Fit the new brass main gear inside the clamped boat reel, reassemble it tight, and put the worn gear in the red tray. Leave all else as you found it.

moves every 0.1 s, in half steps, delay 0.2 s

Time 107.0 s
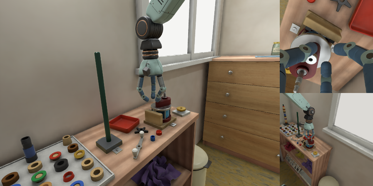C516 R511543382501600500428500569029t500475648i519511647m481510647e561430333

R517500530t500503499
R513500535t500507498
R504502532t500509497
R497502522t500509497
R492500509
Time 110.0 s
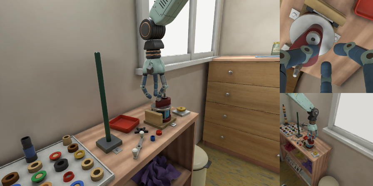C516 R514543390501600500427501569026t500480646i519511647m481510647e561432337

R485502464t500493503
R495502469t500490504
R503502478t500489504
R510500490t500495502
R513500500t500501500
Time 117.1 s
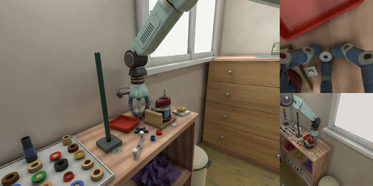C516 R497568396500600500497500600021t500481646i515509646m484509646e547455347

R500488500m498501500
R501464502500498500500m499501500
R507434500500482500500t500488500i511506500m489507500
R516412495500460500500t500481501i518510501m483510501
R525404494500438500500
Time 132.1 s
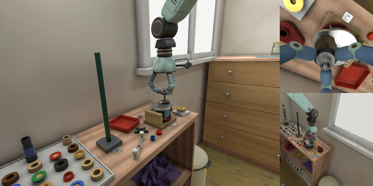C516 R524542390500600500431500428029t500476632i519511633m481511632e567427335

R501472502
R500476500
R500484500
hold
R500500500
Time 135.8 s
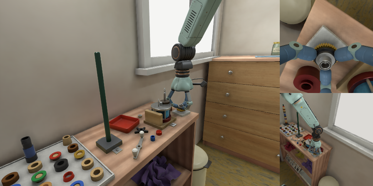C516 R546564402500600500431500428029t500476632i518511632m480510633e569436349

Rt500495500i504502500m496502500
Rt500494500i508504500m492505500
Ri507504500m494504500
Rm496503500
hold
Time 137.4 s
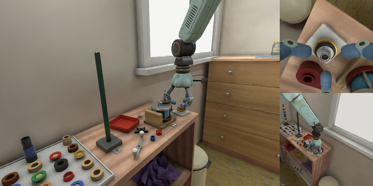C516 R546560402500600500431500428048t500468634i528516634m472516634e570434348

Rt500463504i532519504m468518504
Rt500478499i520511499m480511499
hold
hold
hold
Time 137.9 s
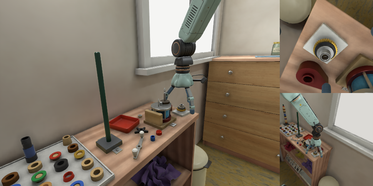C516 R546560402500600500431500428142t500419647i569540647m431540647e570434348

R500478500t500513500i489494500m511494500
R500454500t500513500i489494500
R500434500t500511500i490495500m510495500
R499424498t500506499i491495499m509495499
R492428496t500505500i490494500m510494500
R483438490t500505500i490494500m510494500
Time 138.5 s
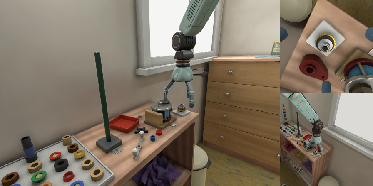C516 R546552402500600500431500428123t500430647i560535647m440535647e572430344

R460444480t500506500i489494500m511494500
R439446468t500507500i490494500m510494500
R427456462t500508500i490494500m510494500
R427470462t500509500i490494500m510494500
R443490470t500509500i490494500m510494500
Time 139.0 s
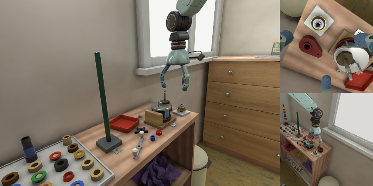C516 R538534397500600501431500428094t500439647i545526647m455526647e574423334

R463510480t500509500i491495500m509495500
R480528490t500509500i496498500m504497500
R492538496t500511500i497498500m504498500
R500542500i499500500m501500500
R501540502t500503499i493496499m507496499
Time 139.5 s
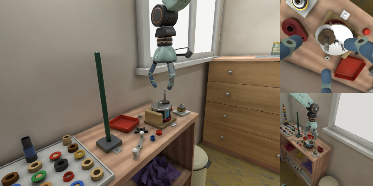C516 R524533390500600500431500428065t500453647i532519647m468519647e569424332

R502542499t500505500i499499500m501499500
R502542499t500504499i496498499m503498499
R500538500t500508499i493496498m507496498
R500534500t500502500i502501500m498501500
R500520500
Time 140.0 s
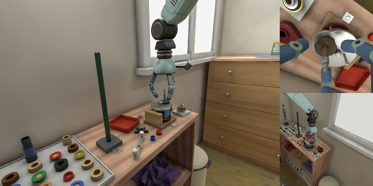C516 R524545390500600500431500428053t500463647i529517646m471516646e566428336

R500508500
hold
Rt500499500
Rt500505500i496498500m504498500
Rt500505500
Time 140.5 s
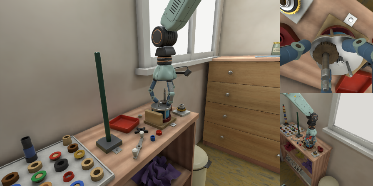C516 R524550390500600500431500428054t500466647i530517646m470517646e564430338

Rt500505500
Rt500505500i496498500m504498500
Rt500505500i496498500
Rt500505500i496498500m503498500
Rt500499500i496498500m503498500
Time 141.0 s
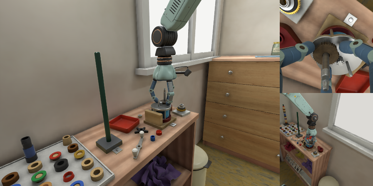C516 R524550390500600500431500428042t500472647i525515646m475515646e564430338

Ri496498500m504498500
Rt500503499i498499500m501499500
Rt500508498i494496498m506497498
Rt500512496i489494495m511494495
Rt500511496i488493494m512493494
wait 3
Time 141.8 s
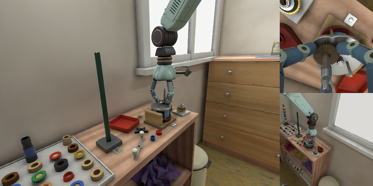C516 R525550390500600500431500428036t500474646i522513646m478513646e564430338

R500494500
R500488500
R500480500
R500472500m512495496
R500464500
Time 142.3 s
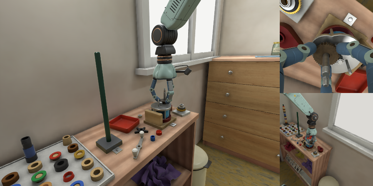C516 R524548390500600500431500428035t500474647i522513646m478513646e565430337

R500458500
R500456500
R500458500
R500462500
R500466500i488494495m511493495
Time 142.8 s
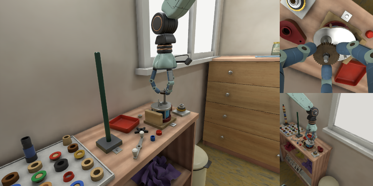C516 R525538390500600500431500428036t500474646i522513646m478513646e568426334

R500478500
hold
hold
hold
R482500496500498500500
R462500489500494500500
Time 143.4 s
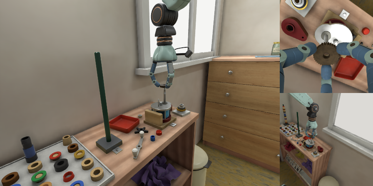C516 R525532390500600500431500428036t500475646i522513646m478513646e570424331

R437508482500492500500
R418518476500490500500i488494495m512495495
R408530474500488500500
R408538474500486500500
R411544474501488502500
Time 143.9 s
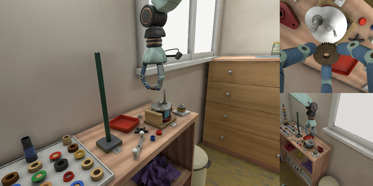C516 R512534387500600500435500424036t500475646i522513646m478513646e564427332

R414552474501488502500
R423562477501490502500
R431570481500490503500
R446576485500492503500
R462580489
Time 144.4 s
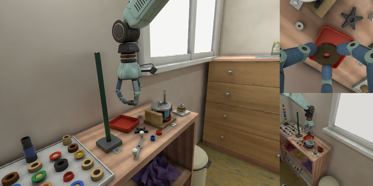C516 R489547380501600501444501417035t500475646i522513646m478514646e549441335

R480564493500498500500
R493544498
R498528501
R500520500
R500510500501500502500i487495495m512494495
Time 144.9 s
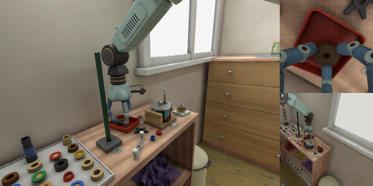C516 R480565377501600500447501415035t500475646i522513646m478514646e540454337

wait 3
R500502500t500505498i494497498m506497498
Rt500499500i500499500m501500500
Rt500498500i502501500m498501500
Rt500497500i503502500m498502500
Rm498501500
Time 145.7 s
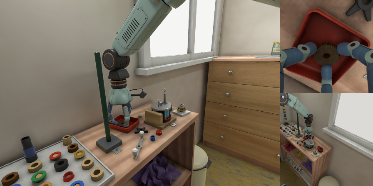C516 R480567377500600501447501415037t500474646i522514646m477514646e540455337

hold
R503488500
R506466501m498501500
R518440507500502500500t500494500i505503500m495503500
R537422513i505502500
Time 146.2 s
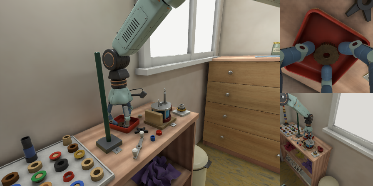C516 R480566377500600501447501415042t500472646i524515646m475515646e540455337

R553414521500504500500t500495500
R566418526499506498500
R576426528499508498500
R580434530500508500500i501500500m499500500
R585440531500508500500
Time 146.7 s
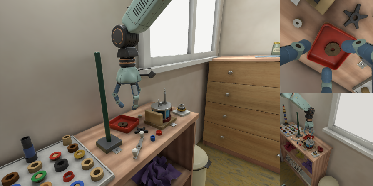C516 R491547382500600501445500417053t500466646i529518646m471518646e550440335

R591450532499508498500
R595462534499508498500
R597472537499508498500
R600488538500510497500
R599508536500510497500
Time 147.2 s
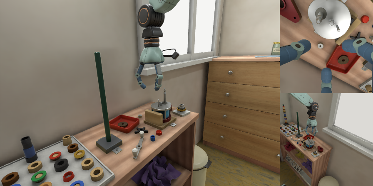C516 R515532390499600501439500421054t500465646i530518646m470518646e565427333

R591532535499508498500
R580558530500506500500
R561582522502506499500
R541594515
R523588508
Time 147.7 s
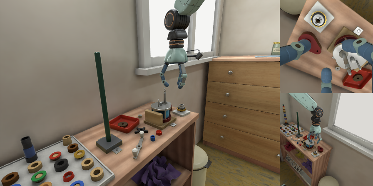C516 R540537400499600500433500426054t500465646i530518646m470518646e574424337

R511570504
R503544500500502500500
R502520499
R500504500
hold
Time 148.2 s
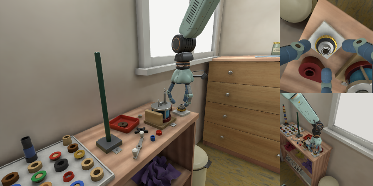C516 R546557402500600500431500428054t500465646i530518646m470518646e571432346

hold
R500512500
R503526500
R503532500
R500526500
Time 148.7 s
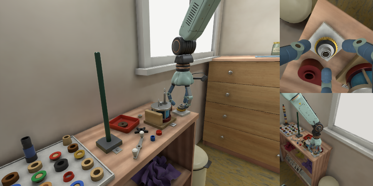C516 R546559402500600500431500428054t500465646i530518646m470518646e570433347

R499516498
hold
hold
Rt500504500i497498500m503498500
hold
Rt500504500
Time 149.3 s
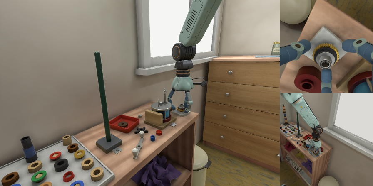C516 R546564402500600500431500428054t500465646i530518646m470518646e569436349

Rt500504500i497498500m503498500
Rt500504500i497498500m503498500
Rt500504500m503498500
Rt500504500i497498500m503498500
Rt500504500i497498500m503498500
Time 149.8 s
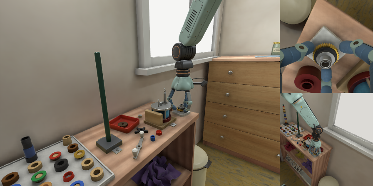C516 R546564402500600500431500428043t500472646i526515646m474515646e569436349

Rt500499500m499500500
Ri497498500
Rt500503499i499499499m502498499
Rt500507498i495497498m508496498
Rm507496498
Rt500505499
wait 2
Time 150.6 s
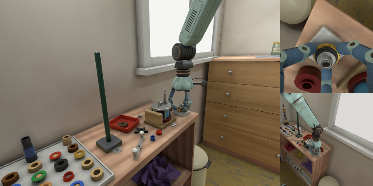C516 R546564402500600500431500428037t500475646i522513646m476514646e569436349

hold
hold
R500498500
R500492500
R500482500
R499466498
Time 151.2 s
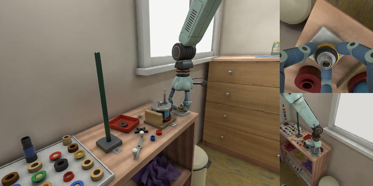C516 R546564402500600500431500428037t500475647i522513646m476514646e569436349

R496452498
R489442496t500505498i494498498m506496498
R483436490t500506498i493497498m507496498
R475438486t500507497m508495497
R471440484
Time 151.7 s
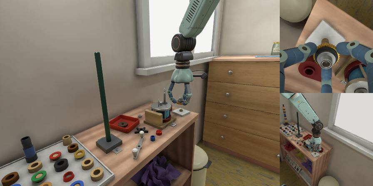C516 R545554401500600501431500428037t500475647i522513646m476514646e571430344

R465444483
R460448480i493496497m509495497
R458452477
R455456476
R452466476
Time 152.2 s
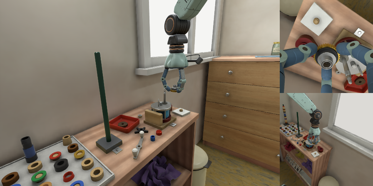C516 R537538397500600501431500428036t500476646i522513646m476515646e572424336

R454478475
R467496482
R483510490
R493510498
hold
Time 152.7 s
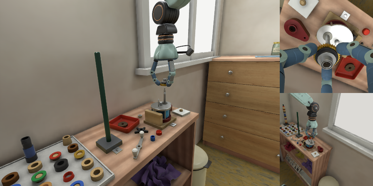C516 R525531391500600501431500428036t500476646i522513646m476515646e570423331

hold
R503504500
R503508500
R501514502
R500518500
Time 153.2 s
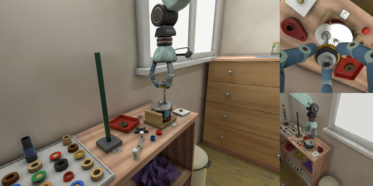C516 R525533390500600500431500428036t500476646i522513646m476515646e570424331

R500522500
R500520500
R500520500
R500522500
R500530500
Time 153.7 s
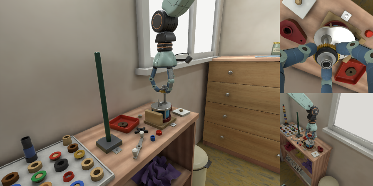C516 R525538390500600500431500428036t500476646i522513646m476514646e568425333

R498536501
R497536500t500506498i492498498
R499536498
R500528500
R500518500
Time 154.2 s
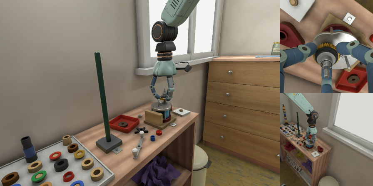C516 R525546390500600500431500428036t500475646i522512646m477514646e566428336

R500508500
hold
hold
R499500498t500505499i494498498m506496498
Rt500502499i498499499m502499499
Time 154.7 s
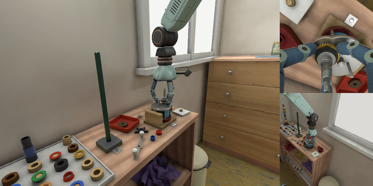C516 R525550390500600500431500428036t500475646i522513646m477514646e564430338

Rt500499500i501501500m499501500
Rt500497500i503502500m497502500
Rt500495500i504503500m496503500
Rt500494500i505503500m496502500
Rm498501500
Rt500498500
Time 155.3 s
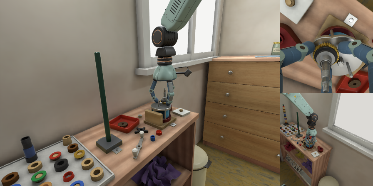C516 R525550390500600500431500428044t500471647i525515646m473516646e564430338

R500498500
R500480500
R500460500
R501448502
R501444502
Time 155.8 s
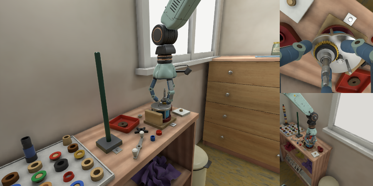C516 R525547390500600500431500428050t500467647i528516646m472517646e565429337

R500446503
R500454507t500494500i505503500m494503500
R507474522500506500500t500492500i507504500m493504500
R511496542500512500500
R517524562499518498500
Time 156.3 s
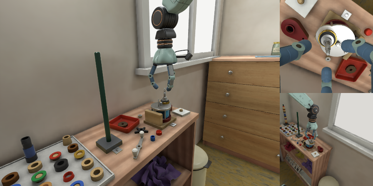C516 R525533392500600501430500428055t500464647i531518646m469518646e569424333

R520544577499524498500
R521560579502524499500
R520568570503520500500
R513568548501514502500
R507566527501510502500
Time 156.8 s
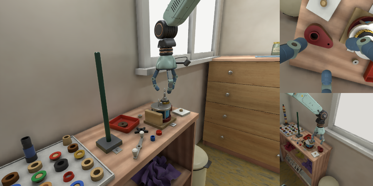C516 R530543410501600500418501442065t500459647i535520646m465521646e567433344

R503556510
R501548502
R500528500
R500510500
hold
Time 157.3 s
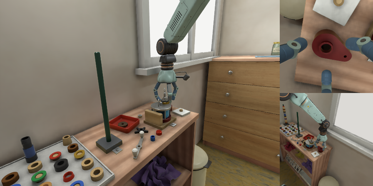C516 R531559415500600500415500447066t500459647i535520646m465521646e565443354

hold
R499508498
R500520497
R502524499
R500524500
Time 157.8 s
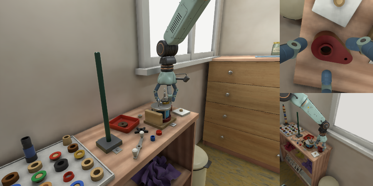C516 R531560415500600501415500447066t500459647i535520646m465521646e564444354

R500522500500502500500
R500520500
R500512500
R500504500
hold
